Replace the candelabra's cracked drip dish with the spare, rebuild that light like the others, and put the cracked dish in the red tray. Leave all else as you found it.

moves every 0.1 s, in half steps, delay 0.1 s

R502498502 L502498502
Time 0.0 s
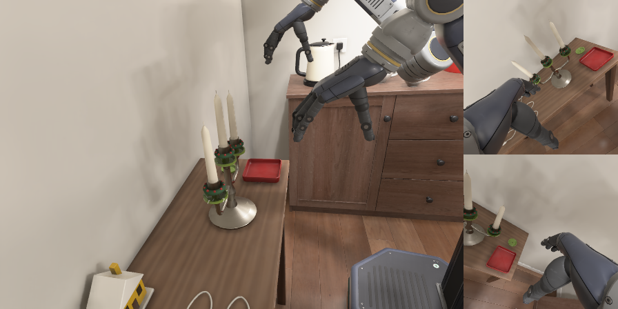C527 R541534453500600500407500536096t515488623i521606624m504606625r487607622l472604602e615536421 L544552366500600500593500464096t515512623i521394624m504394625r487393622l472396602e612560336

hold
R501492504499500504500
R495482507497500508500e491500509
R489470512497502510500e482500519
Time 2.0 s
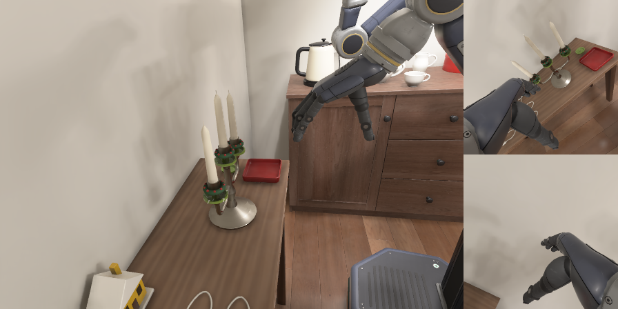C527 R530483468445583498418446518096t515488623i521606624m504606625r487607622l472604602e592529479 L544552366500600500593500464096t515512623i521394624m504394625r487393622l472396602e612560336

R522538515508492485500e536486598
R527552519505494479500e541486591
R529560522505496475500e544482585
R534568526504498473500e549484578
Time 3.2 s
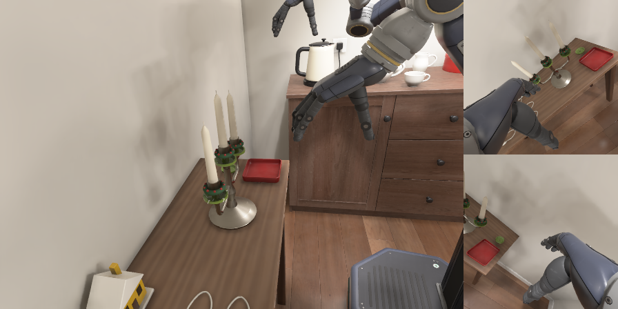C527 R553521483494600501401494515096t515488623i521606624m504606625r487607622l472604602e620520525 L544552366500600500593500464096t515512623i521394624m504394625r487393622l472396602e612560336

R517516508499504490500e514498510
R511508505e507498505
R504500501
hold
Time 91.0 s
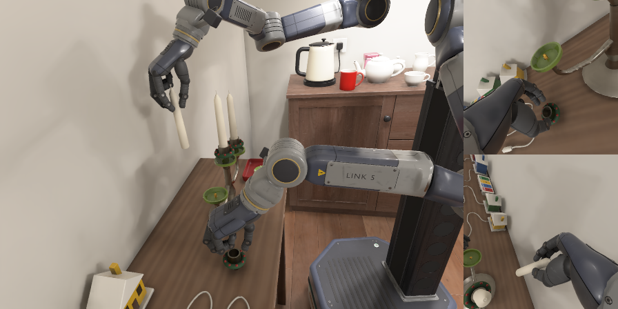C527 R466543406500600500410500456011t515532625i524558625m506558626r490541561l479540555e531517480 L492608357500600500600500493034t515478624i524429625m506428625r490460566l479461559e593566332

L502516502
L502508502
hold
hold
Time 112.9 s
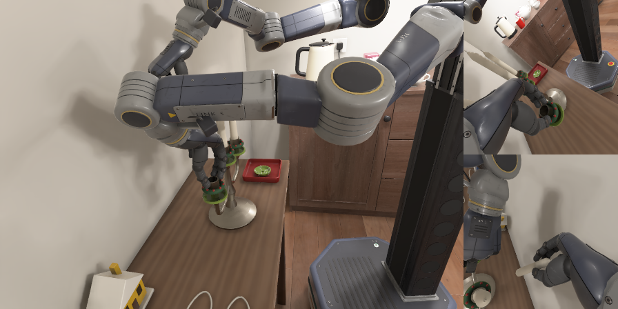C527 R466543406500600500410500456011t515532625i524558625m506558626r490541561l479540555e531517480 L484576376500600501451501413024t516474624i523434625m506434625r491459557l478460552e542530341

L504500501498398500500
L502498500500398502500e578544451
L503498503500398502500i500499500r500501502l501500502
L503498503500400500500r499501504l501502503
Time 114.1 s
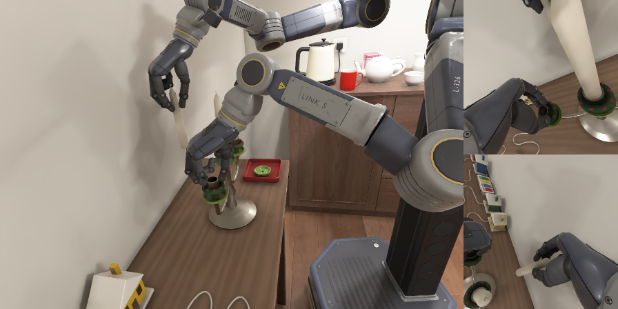C527 R466543406500600500410500456011t515532625i524558625m506558626r490541561l479540555e531517480 L485576376499600501600501510022t515473625i524436626m506434626r490460566l479461559e568553330

L504502501498564498500t501488497i499504498m500505497r500500497l500500497
L504500501498592498500t501491498i499503499m500504498
L502498500500598500500t500491498i499504499r500500497l501500497
L502498500500600500500t500491498i499506499m500505498r500500497
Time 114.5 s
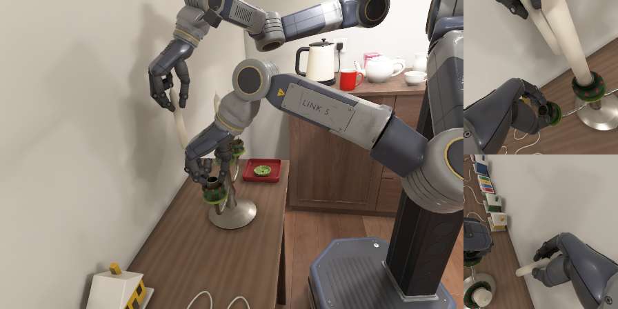C527 R466543406500600500410500456011t515532625i524558625m506558626r490541561l479540555e531517480 L485576376501600500596499472021t516471624i524436625m506435625r490460563l479460557e571551327

L502498500500600500500t500489497m500506498r500500497l501499498
L502498502502600500500r500500497l500500498
L502498502502602500500l500500498
L502498502502602500500t499489497r500499497l500500498e425452533
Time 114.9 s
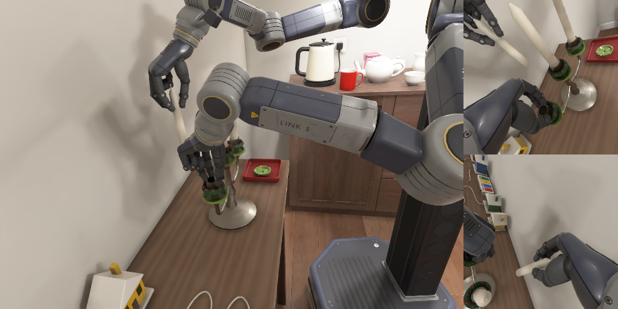C527 R466543406500600500410500456011t515532625i524558625m506558626r490541561l479540555e531517480 L485576376501600499551499414021t516471624i524436626m506435625r490460560l479460554e565545326

L502498502500600500500
L502498502500600500500
L502498502500600500500i499506498r499499499l500499499
L503498505500578500500
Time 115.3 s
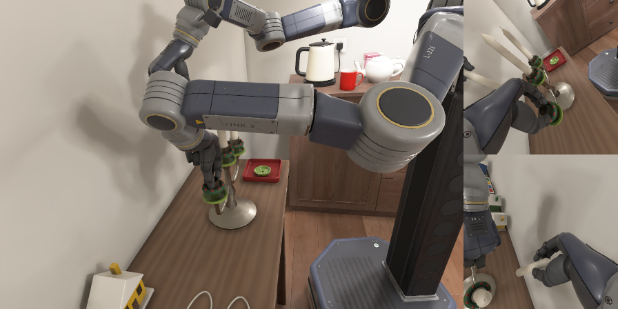C527 R466543406500600500410500456011t515532625i524558625m506558626r490541561l479540555e531517480 L485576376500600500477500403021t516471624i524436626m507435625r490459557l479460552e549535335

L503496505500538500500
Lt498489497m500504498r500499499l500499499
hold
hold
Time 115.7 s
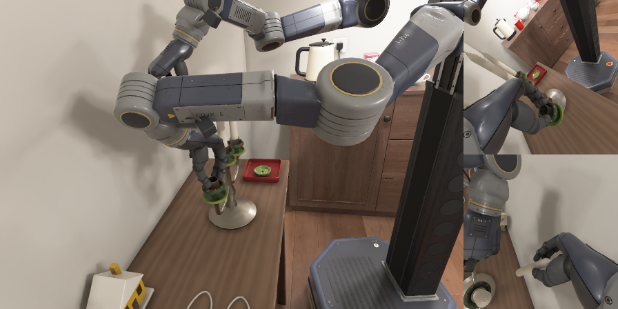C527 R466543406500600500410500456011t515532625i524558625m506558626r490541561l479540555e531517480 L485576376500600501444501417021t517472624i524436625m507436625r490458557l478459551e541530343

L503498505498502500500t499494498i500503499m500502499
L503498505498496500500t501500500i500499500m500501500l500500501
L503498503500460502500t501501500i500498500m500499500e526514465
L503500503500420502500t500502500i500497500m500497500
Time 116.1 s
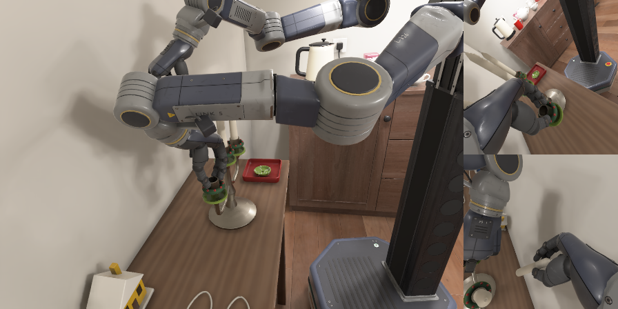C527 R466543406500600500410500456011t515532625i524558625m506558626r490541561l479540555e531517480 L485576376501600500445500416022t516473624i524436625m507435625r490458556l478458551e541530343

L504500501500402500500t500502500i500497500m500496500
L504498501500398500500e577552447
L504498501500398500500r500501500
L503498503502400500500t499500500i500499500r500501504l500500501e569538465
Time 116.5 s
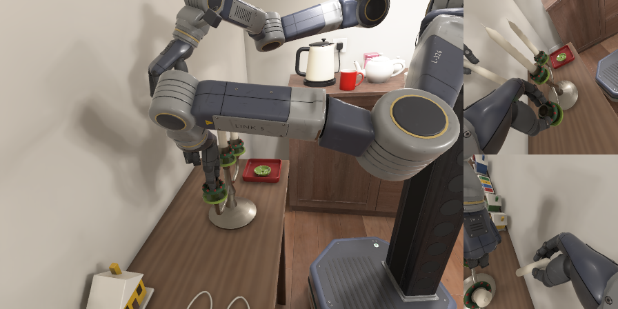C527 R466543406500600500410500456011t515532625i524558625m506558626r490541561l479540555e531517480 L485577376500600499510499401028t517475624i524432626m507432625r490458556l478458552e556539330

L501498504502402500500i500499500l501503503
L503498503500402500500r500501507l501501503
L503498503500404500500t499500500l501502505
L502498502500404500500t499497500i500503500m500502500r500501505l501501505
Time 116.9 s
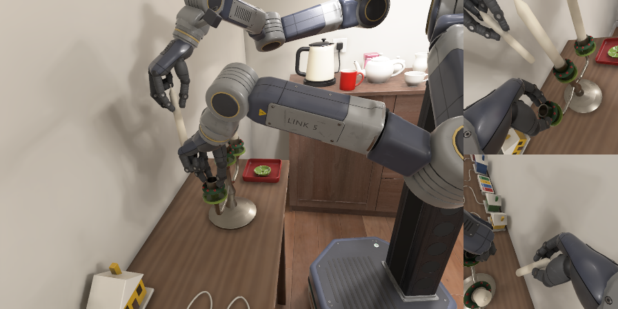C527 R466543406500600500410500456011t515532625i524558625m506558626r490541561l479540555e531517480 L485577376500600500576499435029t516476624i524431626m507431625r490459561l478460554e570547324

L502498502500402500500t499495500i500506500m500505500r500500503
L502498502500402500500t500495500l500500502
L502498502500434502500t500495500i500504500m499500500e473504523
L502498500498478502500t501497499i499502499m499502499
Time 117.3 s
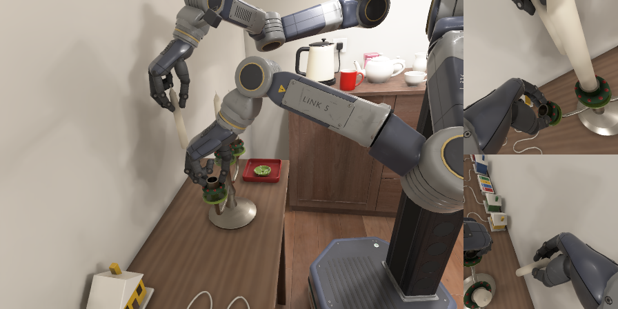C527 R466543406500600500410500456011t515532625i524558625m506558626r490541561l479540555e531517480 L485576376500600501600500502023t515472625i524435626m507433626r490460566l479461559e568551328

L502498500498532500500t501493498i499503499m500504498r500500498l500500499
L502500500500576498500m500504499r500500497l501500497
L502498498500594498500t500493498r500500497
L502498500500596500500t500492498i499505499m500504499r500500497l501499497
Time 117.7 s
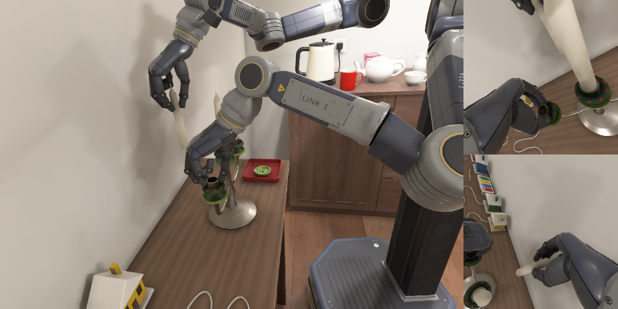C527 R466543406500600500410500456011t515532625i524558625m506558626r490541561l479540555e531517480 L485577376501600500599500485021t516471624i524436626m506434625r490460564l479461558e570550326

L502498500500596500500t499491497i499506498m500505498r500500497
L502498500502598500500t499490497r500500497l500500498
L502498500502600500500r500500497l500500498
L502496502502602500500l500500498e433460527
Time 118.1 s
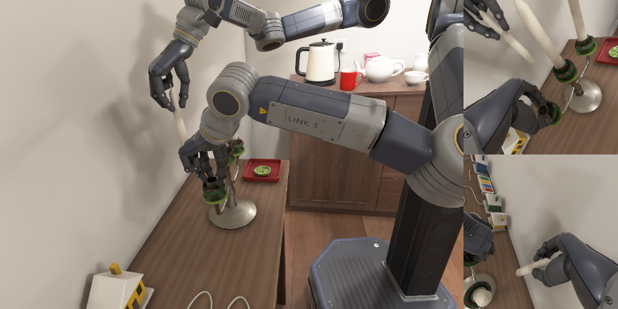C527 R466543406500600500410500456011t515532625i524558625m506558626r490541561l479540555e531517480 L485577376501600499563499422021t516471624i523436625m506435625r490460561l479460555e567545325

L502496502500602500500r500499497l500499498
L502496502500600500500l500499498
L501496504500600500500
L501496504500600500500t498491498m500504499r500499499
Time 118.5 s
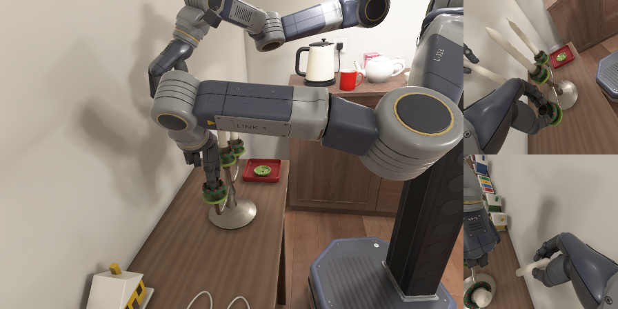C527 R466543406500600500410500456011t515532625i524558625m506558626r490541561l479540555e531517480 L485577376500600500492500400021t516471624i523436625m506435625r490459558l479459552e552536332

L503496505500572500500t499496499i500502499m500502499e440456561
L503496505500530500500t500501500i500499500m500499500r500500501l500500501
L503498503500478500500t500501500i500498500m500498500r500501501
L503498503500430500500t500502500i500498500m500497500
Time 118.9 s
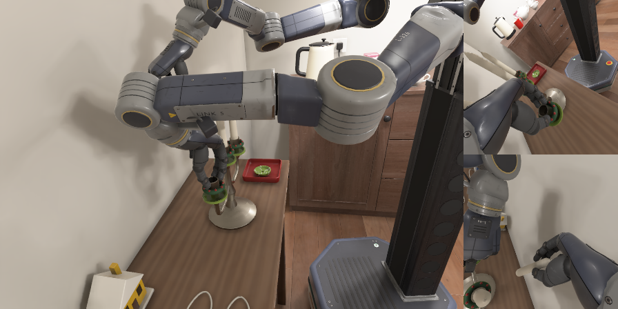C527 R466543406500600500410500456011t515532625i524558625m506558626r490541561l479540555e531517480 L485577376500600500444500417023t516473624i524435625m506435625r490459557l478459552e541528342

L504498501500406500500m500498500e567544436
L504498501500400498500
L503498503500398500500i500498500r500500502l500500501
L503498505500398500500t499500500r500500503e572538460
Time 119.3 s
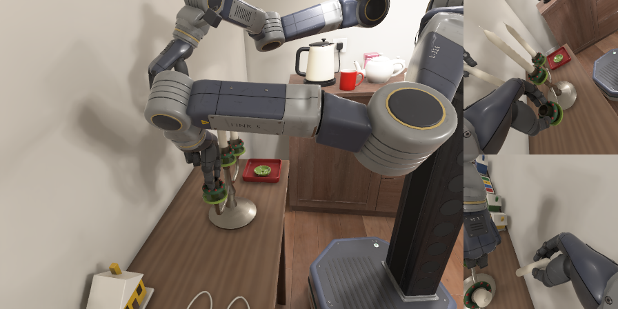C527 R466543406500600500410500456011t515532625i524558625m506558626r490541561l479540555e531517480 L485577376500600500504500400027t516474624i524433625m506432625r491459558l478459552e555537330

L503498503500400500500t499501500r500500504l500500503
L503498503500404500500m500499500r500500504l501502505
L503498505502404500500r499499503e531540507
L501498504502404500500r500500502
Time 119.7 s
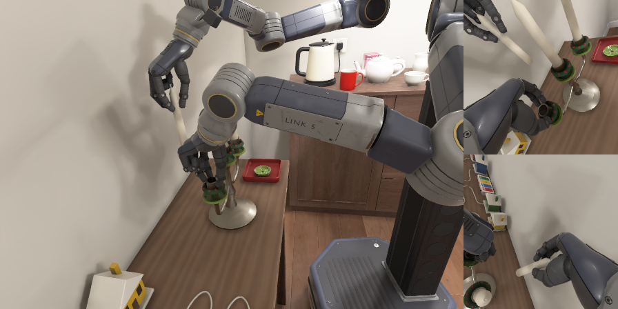C527 R466543406500600500410500456011t515532625i524558625m506558626r490541561l479540555e531517480 L485577376500600499572499430028t515475624i524432625m506432625r491460562l478460556e569545323

L502498502500402500500t500496500i500504500m500504500r500500503l500500502
L502498502498400500500r500501502
L502498502498422500500t500496500i500504500m500504500
L502498502500464500500t500499500i499500500m500499500
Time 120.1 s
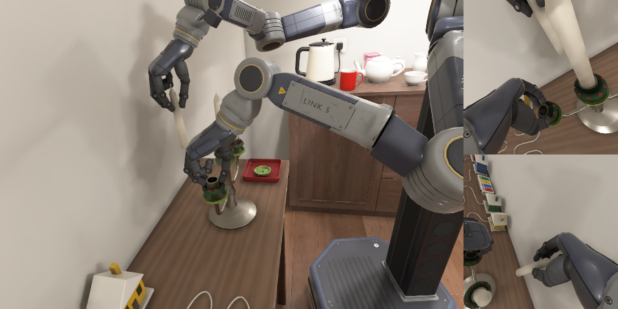C527 R466543406500600500410500456011t515532625i524558625m506558626r490541561l479540555e531517480 L485576376500600501600500497024t515473624i524434625m506434625r490460566l479461559e569551328

L502500500500516500500t500496499i499501499m500502499r500500499l500500499
L504500499498564500500t501491498i499503499m500504499r500500497l501500497
L504500499498590500500t501489497i500505499m500505498
L502500500500600500500r500500497l501499497
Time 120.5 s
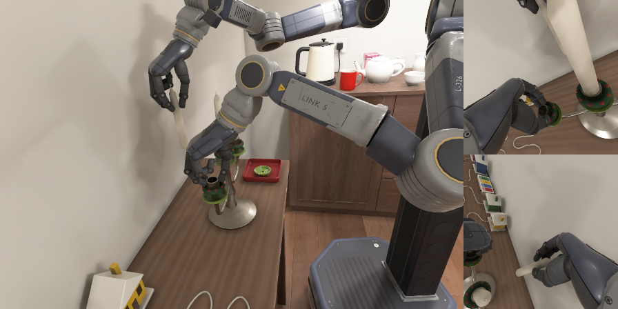C527 R466543406500600500410500456011t515532625i524558625m506558626r490541561l479540555e531517480 L485577376500600500600500490022t516471624i523435625m506434625r490460565l479461558e570552328

L502498500500602500500i500506499m500506499r500500497
L500498500500600500500m500505499r500500497l500500498
L500498502500600500500t499491498r500500497l500500498
L502498502502602500500e436460523
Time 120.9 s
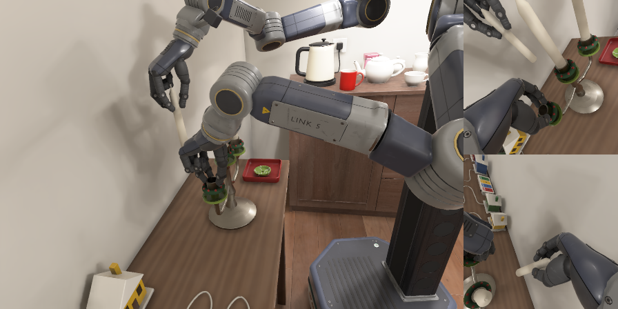C527 R466543406500600500410500456011t515532625i524558625m506558626r490541561l479540555e531517480 L485577376500600499566499425020t517471624i524436625m506435625r490460561l479460555e568546325

L502498502502602500500r500499497l500499498
L502498502500600500500
L501498504500600498500
L501498504500602498500r500499499l500499499e414440576
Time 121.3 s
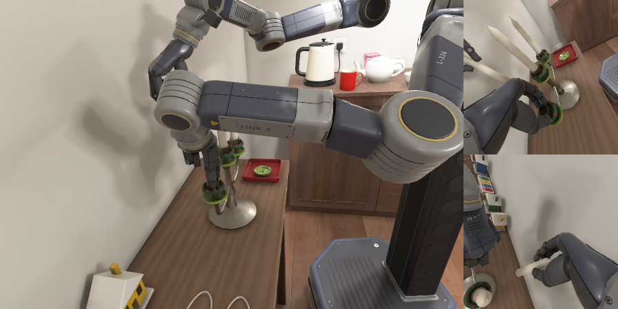C527 R466543406500600500410500456011t515532625i524558625m506558626r490541561l479540555e531517480 L485577376500600500496500400020t516471624i524436625m506435625r490459558l479460553e553538332

L503498505500580500500
L503496505500538500500
Lt498490497r499499499l500499499
hold
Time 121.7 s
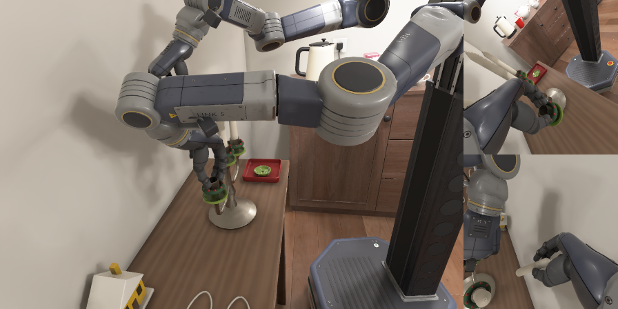C527 R466543406500600500410500456011t515532625i524558625m506558626r490541561l479540555e531517480 L485577376500600500445500416021t517471624i524436625m506435625r490459557l478459552e541529342

Lt498492498i499504499m500503499r499499499
L503498505500502500500t499496499i499502499m500502499
L503498505500504500500t501500500i500499500m500501500r501500501l500501500
L503498505500480500500t500501500i500498500m500498500r501501501
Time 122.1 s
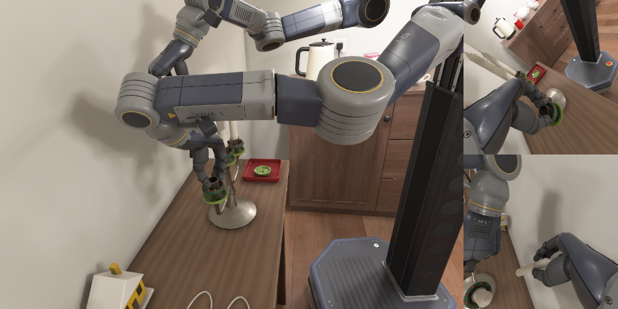C527 R466543406500600500410500456011t515532625i524558625m506558626r490541561l479540555e531517480 L485577376500600500444500417021t516472624i524436625m506435625r490458556l478458551e541529343

L502500502498438500500t500502500i500497500m500497500
L504500501500408500500i500497500e567546434
L506498501500400502500t500501500
L506498501500400500500
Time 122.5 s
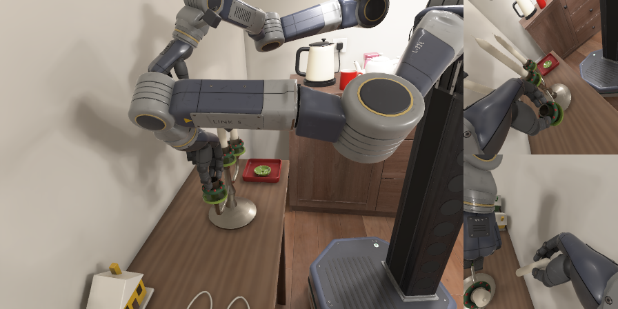C527 R466543406500600500410500456011t515532625i524558625m506558626r490541561l479540555e531517480 L484577376500600500481500402027t516475624i524433625m506432625r491459557l478459551e549535334

L503498503502398500500i500499500r500501502l501501503e572540460
L502498502500400500500t499500500m500499500r500500504
L502498502500402500500r500501503l501502504
L503498503502404500500r499501506l500501505
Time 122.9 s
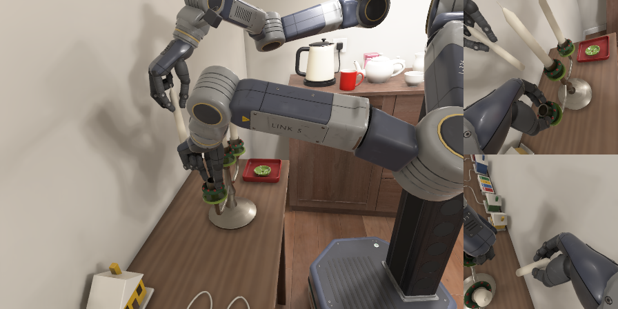C527 R466543406500600500410500456011t515532625i524558625m506558626r490541561l479540555e531517480 L485577376501600499555499416028t516475624i524432625m506432625r491459559l478460553e566544325

L503498503502404500500
L502498502500402500500t499495500i500505500m500505500r500500505l500500504
L502498502498400500500e475510523
L502498502498416500500t500495500i500505500m500505500
